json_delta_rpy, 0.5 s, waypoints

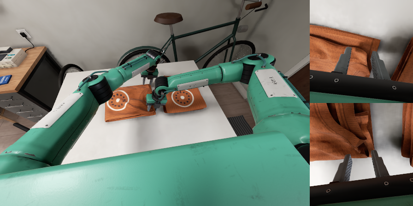R 481 -51 47, 0 24 -97, 0 -97 -24, 39. L 707 -42 47, 0 22 -98, 1 -98 -22, 40. Base. Head -9 56. Camera 127 -12 647, 55 -8 -83, -15 -99 0

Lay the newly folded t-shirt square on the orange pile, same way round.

{"right": {"position": {"x": -0.3, "y": 22.7, "z": 38.3}, "rotation": {"roll": -12.0, "pitch": -0.1, "yaw": 0.2}}, "left": {"position": {"x": -0.7, "y": 22.4, "z": 39.0}, "rotation": {"roll": -10.0, "pitch": 0.2, "yaw": -0.1}}, "base": {"forward": 0.0, "left": -0.2, "turn_left": 0.0}}
